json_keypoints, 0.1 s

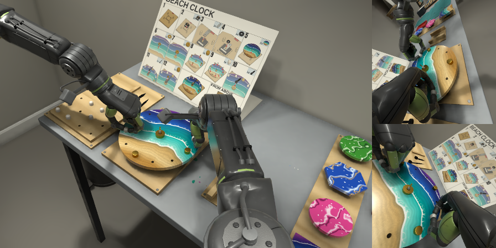R 563 25 35, 1 1 -100, 52 85 2, 1, tips 18 35 105, 19 58 108, 6 45 64, -10 42 56, -22 42 51. L 430 158 33, 1 0 -100, -68 74 -1, 2, tips 15 -35 105, 19 -58 108, 6 -45 63, -10 -43 56, -22 -42 51. Base. Camera 204 -349 571, 48 56 -68, 79 -61 6
{"right": {"points": [561.2, 23.8, 154.9, 557.2, 16.0, 34.8, 568.3, 34.1, 35.1], "thumb": [17.7, 35.0, 105.0], "index": [19.0, 57.9, 108.0], "middle": [6.4, 44.6, 63.5], "ring": [-9.7, 42.1, 56.5], "little": [-21.8, 41.6, 51.3]}, "left": {"points": [428.8, 158.0, 152.5, 422.5, 165.7, 32.4, 437.0, 149.8, 32.6], "thumb": [15.0, -34.7, 105.0], "index": [18.7, -57.5, 107.8], "middle": [6.4, -44.9, 62.9], "ring": [-9.8, -42.9, 55.9], "little": [-21.8, -41.7, 50.7]}, "base": [0.0, 0.0, 0.000]}

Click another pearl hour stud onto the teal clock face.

{"right": {"points": [561.1, 24.1, 149.1, 556.0, 15.7, 29.1, 566.4, 32.8, 29.1], "thumb": [18.7, 48.0, 99.0], "index": [21.0, 43.9, 100.0], "middle": [6.4, 44.6, 63.4], "ring": [-9.7, 43.1, 55.5], "little": [-21.1, 40.8, 51.9]}, "left": {"points": [431.0, 158.8, 148.6, 423.6, 166.9, 28.7, 437.4, 152.0, 28.6], "thumb": [19.0, -48.7, 99.0], "index": [21.7, -43.5, 99.8], "middle": [6.4, -44.9, 63.0], "ring": [-10.0, -43.4, 55.9], "little": [-22.1, -41.7, 50.7]}, "base": [0.1, 0.0, 0.000]}
